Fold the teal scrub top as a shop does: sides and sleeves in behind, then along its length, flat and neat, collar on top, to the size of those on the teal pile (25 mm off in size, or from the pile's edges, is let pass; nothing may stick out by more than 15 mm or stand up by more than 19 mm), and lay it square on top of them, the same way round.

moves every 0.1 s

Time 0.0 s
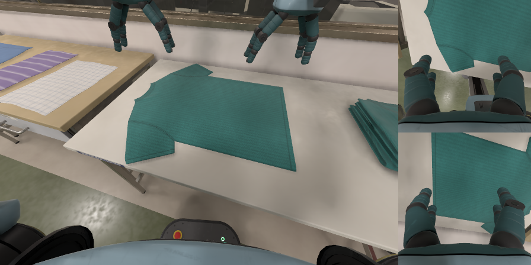C551 R548532340500600500400500506112t519434631i519566631m481566631r481434631e578498272 L464529350500600500600500494112t519566631i519434631m481434631r481566631e433499285 E503551

R500500499 L500500499
E490499
E466498
E432495
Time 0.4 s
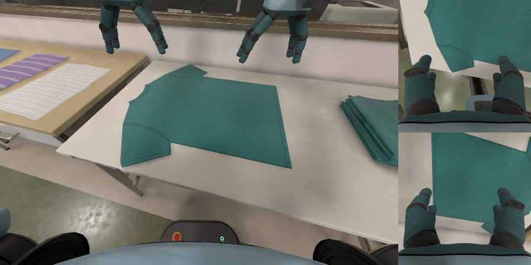C551 R540532343500600500400500499112t519434631i519566631m481566631r481434631e575498278 L456529347500600500600500501112t519566631i519434631m481434631r481566631e429499280 E499551

E401493
L500499498 E380492
E377492
E392493
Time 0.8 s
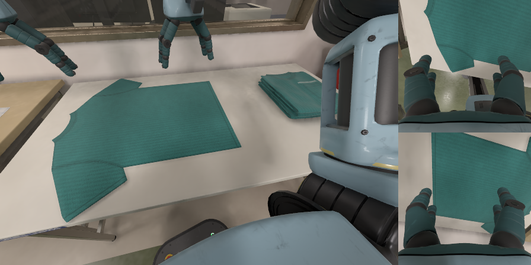C549 R484533349500600500412500453112t519434631i519566631m481566631r481434631e545499307 L407530313500600500588500547112t519566631i519434631m481434631r481566631e414500241 E472549

E423495
hold
hold
R501499499
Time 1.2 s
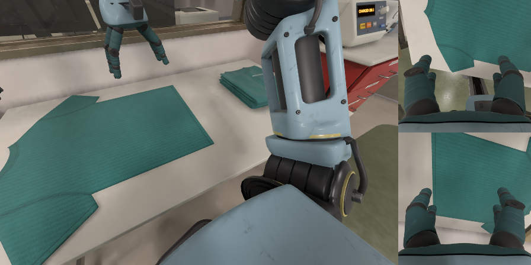C548 R460533343500600500423500436112t519434631i519566631m481566631r481434631e528499314 L392530293500600500577500564112t519566631i519434631m481434631r481566631e414500223 E460548

hold
hold
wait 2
B497497496
B489489486
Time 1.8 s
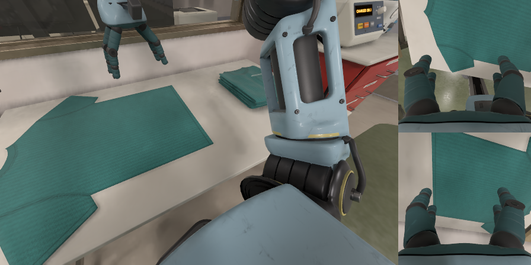C548 R460533343500600500423500436112t519434631i519566631m481566631r481434631e529499314 L392530292500600500577500564112t519566631i519434631m481434631r481566631e414500223 E460548

B477479472
B466470460
B460464452
B458462450
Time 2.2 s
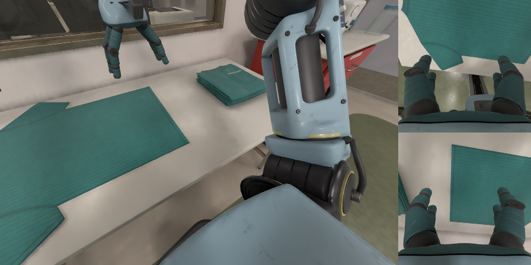C548 R461533342500600500423500436112t519434631i519566631m481566631r481434631e529499314 L393530292500600500577500564112t519566631i519434631m481434631r481566631e414500223 E460548

B461465454
B469472463
B480482475
hold
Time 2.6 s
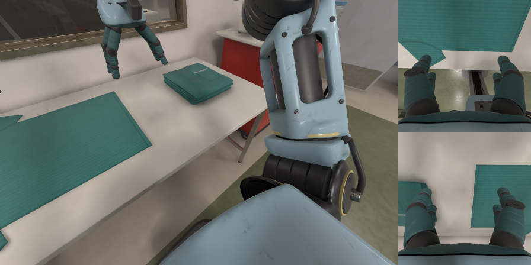C548 R459533343499600500423499436112t519434631i519566631m481566631r481434631e526499314 L392530292500600500577501564112t519566631i519434631m481434631r481566631e412500223 E460548

hold
hold
hold
hold
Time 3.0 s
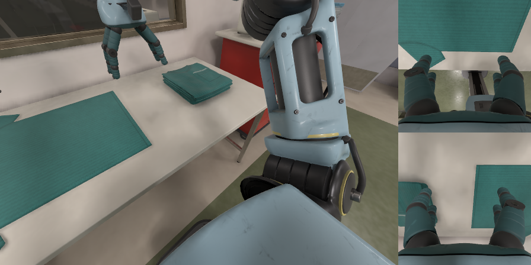C548 R460533343500600500423500436112t519434631i519566631m481566631r481434631e529499314 L392531292501600500577500564112t519566631i519434631m481434631r481566631e415500223 E460548

hold
hold
hold
R500499499 L500499499
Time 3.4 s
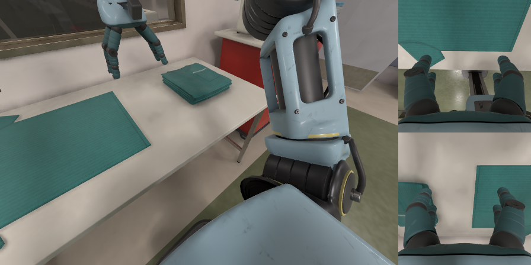C548 R460533343500600500423500436112t519434631i519566631m481566631r481434631e528499314 L392530292500600500577500564112t519566631i519434631m481434631r481566631e414500223 E460548

R501494499e499496500 L501494499e500496502
R502487499e499488500 L502486499e500488501
R501478499e498480500 L501478499e500480502
R501470499e497475500 L501470499e501475504
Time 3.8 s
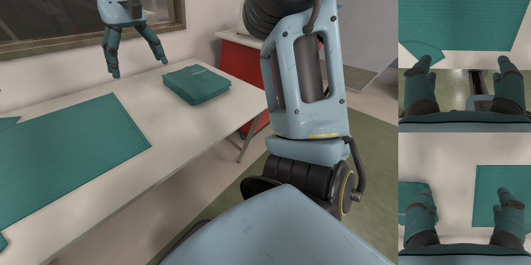C548 R460533343500600500423500436112t519434631i519566631m481566631r481434631e528499314 L392530292500600500577500564112t519566631i519434631m481434631r481566631e414500223 E460548

R500466499e496473499 L500467499e501473505
R501466499e496472500 L501467499e501473504
R501469499e497472500 L501469499e501473503
R501471499e498473500 L501470499e500473502
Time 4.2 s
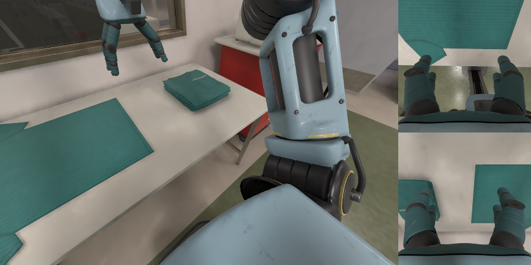C548 R460531343500600500423500436112t519434631i519566631m481566631r481434631e528499314 L392528292500600500577500564112t519566631i519434631m481434631r481566631e414500224 E460548

R500472499e498473500 L501471499e500473502
R500472499e498473500 L501472498e500473501
R500476499e499473501 L501476498e499473500
R501483499e501478502 L501483499e498477498
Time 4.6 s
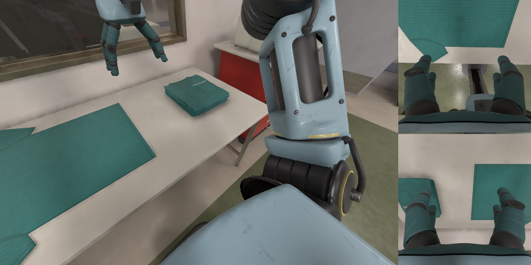C548 R460531343500600500423500436112t519434631i519566631m481566631r481434631e528499314 L392528292500600500577500564112t519566631i519434631m481434631r481566631e415500224 E460548

L500491499
hold
hold
hold
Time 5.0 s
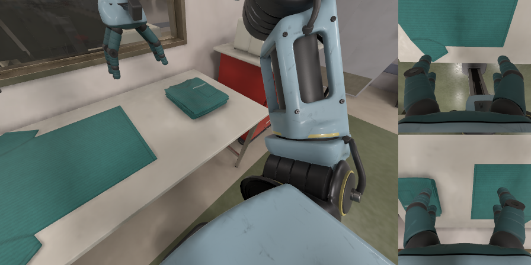C548 R460533343500600500423500436112t519434631i519566631m481566631r481434631e528499314 L392530292500600500577500564112t519566631i519434631m481434631r481566631e414500223 E460548

hold
hold
E507500
E529501
E562502
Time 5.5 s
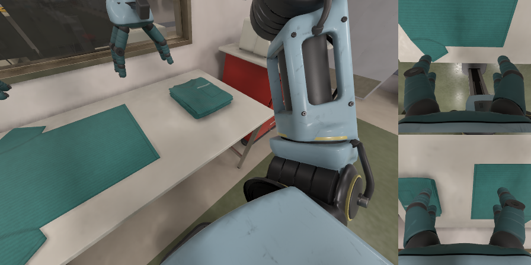C548 R467533345500600500420500441112t519434631i519566631m481566631r481434631e533499312 L396530299500600500580500560112t519566631i519434631m481434631r481566631e414500228 E463548

E596503
E623504
E637505
E637505
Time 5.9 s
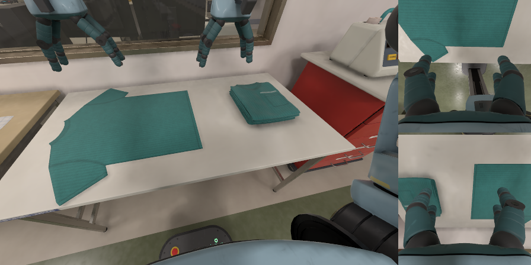C549 R526533347500600500401500487112t519434631i519566631m481566631r481434631e569498286 L442530340500600500599500513112t519566631i519434631m481434631r481566631e423500270 E492549

E621505
E592503
E555502
hold
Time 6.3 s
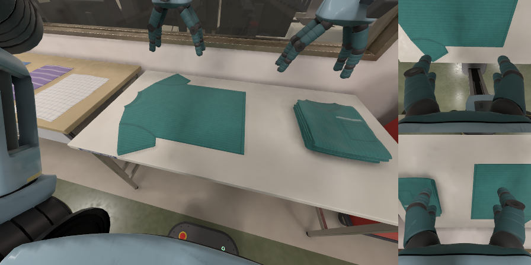C550 R567532329500600500403500524112t519434631i519566631m481566631r481434631e585498257 L487529354500600500597500476112t519566631i519434631m481434631r481566631e444499296 E514550

hold
hold
hold
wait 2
R498505499500497500500t500501500i500499500m500499500r500501500 L494506497500497500500t500499501i500502501m500502501r500498501
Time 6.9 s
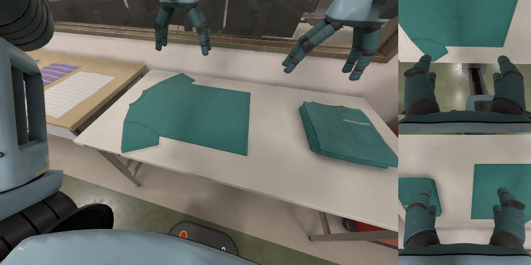C550 R569532328500600500403500526112t519434631i519566631m481566631r481434631e585498255 L489529354500600500597500474112t519566631i519434631m481434631r481566631e445499297 E515550

R496511499500493500500t500506502i500491503m500491503r500509503 L489512495500493500500t500494502i500509503m500509503r500491503e480502502
R494518500500489500500t500503500i500497500m500497500r500503500 L483519494500489500500t500497500i500503500m500503500r500497500e471503501
R492522500500487500500t500508502i500488503m500488503r500512503 L480523493500487500500t500493502i500512503m500512503r500488503e467505501
R492525501500485500500t500502499i500499499m500499499r500501499 L478526493500485500500t500499498i500500498m500500498r500500498e465507500
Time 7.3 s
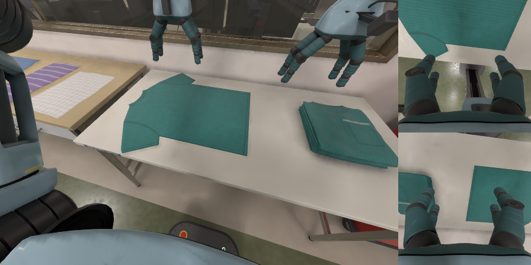C550 R567538328500600500401500515101t519440632i519558633m481558633r481442633e587499255 L484536353500600500599500485103t519560633i519442633m481442633r481558633e437500297 E515550

R492527500500484500500t500508502i500487503m500487503r500513503 L476528492500484500500t500493501i500510502m500510502r500490502e463510501
R491529501501483500500t500500499i500502498m500502498r500498498 L474530491500483500500t500481502i500528502m500528502r500472502e462511500
R490531500500482500500t500501500i500498500m500498500r500502500 L472532491500482500500t500497499i500500498m500500498r500499498e462514500
R489533501500481500500t500513501i500481501m500481501r500519501 L471534490500481500500t500501498i500495497m500495497r500505497e461519500
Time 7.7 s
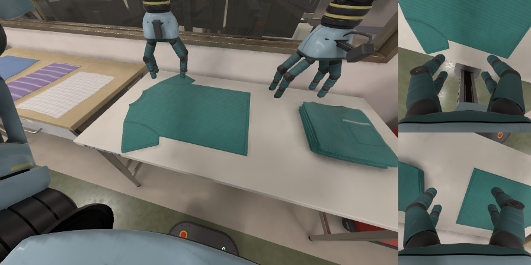C550 R564548329500600500400500495096t519443632i519555633m481555633r481445633e589501256 L475546351500600500600500505080t519550633i519454634m481454634r481546634e424503296 E515550

R490535501500480500500t500501499i500501498m500501498r500499498 L470536490500480500500t500504499i500493498m500493498r500507498e461522500
R489536501500479501500t500500499i500503498m500503498r500497498 L469537490500479500500t500486500i500521499m500521499r500480499e461526500
R490537501501478500500t500498498i500506497m500506497r500494497 L468538490500478500500t500497499i500501499m500501499r500499499e462527498
R489538501501477500500 L467539489500478500500t500499498i500499498m500499498r500501498e462531497
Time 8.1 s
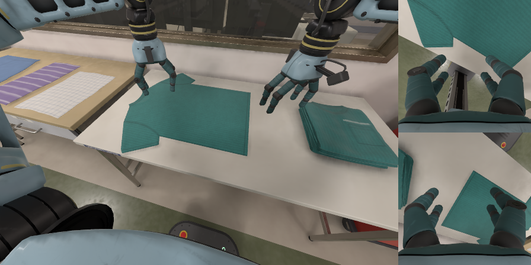C550 R561560329500600500404500472089t519447632i519553632m481553632r481447632e591504258 L465558348500600500596499528073t519546632i519457633m481457633r481543633e411510296 E515550

R489539501501477500500t500508499i500493499m500493499r500507499 L466540489500478500500t500497499i500504498m500504498r500495498e464532495
R488539501500477500500t500508501i500487501m500487501r500513501 L466541489500477500500t500486500i500520498m500520498r500479498e465535494
R489539501500477500500t500519500i500470499m500470499r500530499 L466541490500477500500t500495500i500503499m500503499r500496499e468534492
R489539501500477500500t500504500i500496500m500496500r500504500 L466541489499477500500t500494500i500506500m500506500r500495500e470534489
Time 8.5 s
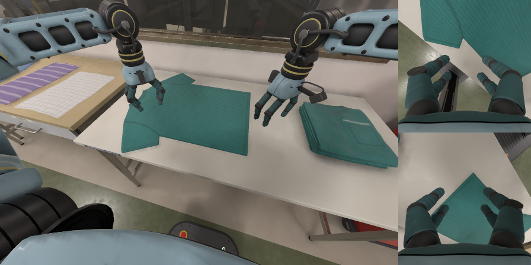C550 R557573330500600500414500448058t519461632i519535632m481535632r481465632e592509262 L454572345501600501586499552059t519539631i519464631m481464631r481535631e399521294 E515550

R489539501500477501500t500502499i500499499m500499499r500501499 L466540489499477501500t500501500i500495500m500495500r500506500e472536488
R489539501500477501500t500499499 L466540489500477501500
R489538501500478500500t500504499i500500499m500500499r500500499 L467539489500478501500t500499500i500501500m500501500r500499500
R489538501501478500500t500506500i500489499m500489499r500511499 L468539490500478500500t500495499i500508499m500508499r500492499
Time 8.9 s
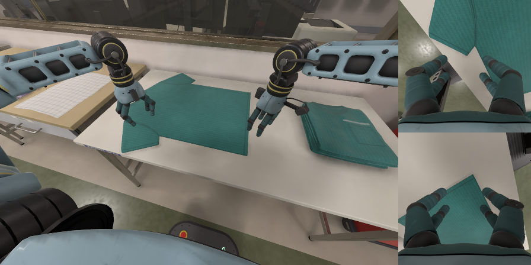C550 R554586331500600499430500428060t519462631i519538631m481538631r481462631e593514266 L443585342500600500570500572060t519539631i519463631m481463631r481537631e390533289 E515550

R489537500501479500500i500496500m500496500r500504500 L469538490500479500500t500496500i500504500m500504500r500496500e481531481
R490535500501480500500t500508500i500489499m500489499r500511499 L470536490500480500500t500495499i500507499m500507499r500493499e483531481
R491534501500481500500t500516497i500479495m500479495r500521495 L471535490500480501500t500487498i500518496m500518496r500482496
R491532501500481500500t500503500i500496500m500496500r500504500 L472533491500481501500t500497500i500505500m500505500r500496500
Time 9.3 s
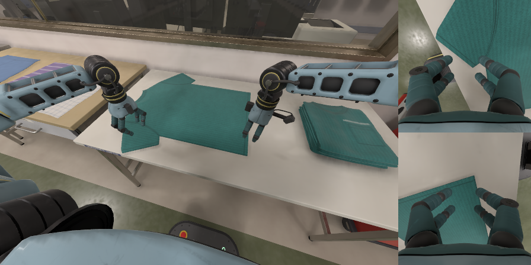C550 R550597332500600500448500414032t519474630i519522629m481522629r481478629e592519270 L433597339501600500551499586037t519529630i519475629m481475629r481525629e384543282 E515550

R492530501500482501500t500505499i500493499m500493499r500507499 L474531491500482501500t500491499i500513498m500513498r500487498
R493528500501484500500t500495501i500509502m500509502r500491502 L476529492500484501500t500502501i500493502m500493502r500506502
R493526500501485500500t500499501i500505501m500505501r500495501 L478526492500485501500t500500501i500495502m500495502r500504502
R494523500501486500500 L480523493500487500500
